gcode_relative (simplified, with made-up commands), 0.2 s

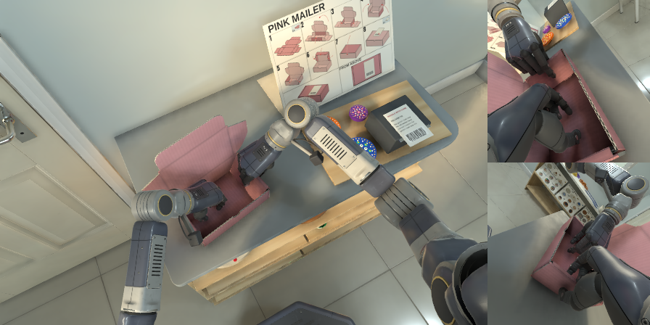R 532 -82 42, 11 15 -98, -19 97 13, 11, tips 15 29 124, 15 66 125, 6 43 71, -10 41 63, -21 40 57. L 510 51 16, 0 1 -100, -21 98 1, 19, tips 16 -20 124, 16 -65 124, 6 -43 73, -10 -41 64, -21 -39 58. Base. Camera 166 83 915, 43 -17 -89, -46 -88 -6

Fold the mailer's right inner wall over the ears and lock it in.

T1 G91 G1 X-0.5 Y0.4 Z-2.1 A-1.6 B-0.6 C0.2 S0.0
T1 M100 (thumb) 1.0 2.6 -0.1
T1 M100 (index) 0.7 -2.7 -1.0
T2 G91 G1 X0.0 Y0.0 Z0.0 A0.0 B0.0 C0.0 S21.3
